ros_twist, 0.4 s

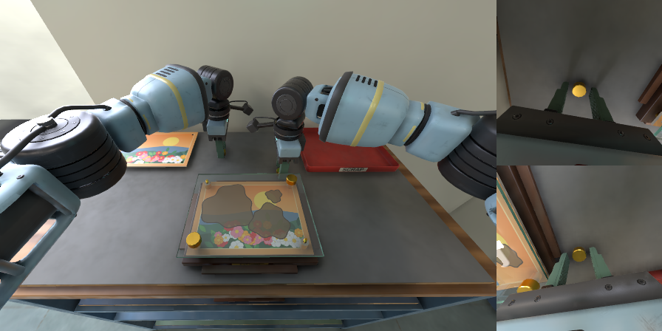R 583 -96 32, 1 -1 -100, 100 1 1, 40. L 673 86 30, -1 2 -100, -100 0 1, 40. Base. Head 0 44. Camera 220 0 396, 72 0 -69, 0 -100 0

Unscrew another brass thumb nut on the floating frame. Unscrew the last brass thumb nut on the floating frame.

right_twist: {linear: {x: -0.005, y: 0.000, z: 0.074}, angular: {x: 0.00, y: 0.00, z: -0.45}}
right_gripper: {position: 0.040}
left_twist: {linear: {x: -0.059, y: 0.003, z: 0.144}, angular: {x: 0.00, y: 0.00, z: -0.27}}
left_gripper: {position: 0.040}
cmd_vel: {linear: {x: 0.000, y: 0.000}, angular: {z: 0.000}}
head: {pan: 0.00, tilt: 0.00}
